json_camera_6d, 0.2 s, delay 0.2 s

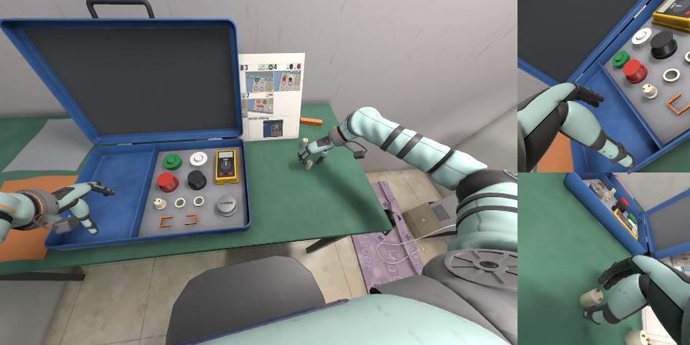R 189 -40 631, -3 54 84, -100 -3 -2, 40, tips 13 13 105, 18 65 105, 3 65 105. L -371 89 410, -1 61 79, 19 78 -60, 81, tips 13 10 103, 18 -89 104, 3 -89 105. Base. Head -12 49. Camera 1324, 3 -53 -85
{"right": {"position": [0.189, -0.040, 0.631], "rotation": [-0.020, 0.843, -0.537, -0.999, -0.035, -0.016], "gripper": 0.040, "thumb": [0.013, 0.013, 0.105], "index": [0.018, 0.065, 0.105], "middle": [0.003, 0.065, 0.105]}, "left": {"position": [-0.371, 0.089, 0.410], "rotation": [0.982, -0.140, 0.123, 0.186, 0.777, -0.602], "gripper": 0.081, "thumb": [0.013, 0.010, 0.103], "index": [0.018, -0.089, 0.104], "middle": [0.003, -0.089, 0.105]}, "base": [0.000, 0.000, 0.000], "head": [-0.202, 0.851]}

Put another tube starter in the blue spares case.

{"right": {"position": [0.188, -0.033, 0.639], "rotation": [-0.020, 0.844, -0.536, -0.999, -0.034, -0.016], "gripper": 0.040, "thumb": [0.013, 0.013, 0.105], "index": [0.018, 0.066, 0.105], "middle": [0.003, 0.065, 0.105]}, "left": {"position": [-0.371, 0.089, 0.409], "rotation": [0.982, -0.140, 0.123, 0.186, 0.776, -0.602], "gripper": 0.081, "thumb": [0.013, 0.010, 0.103], "index": [0.018, -0.089, 0.104], "middle": [0.003, -0.089, 0.105]}, "base": [0.000, 0.000, 0.000], "head": [-0.202, 0.851]}
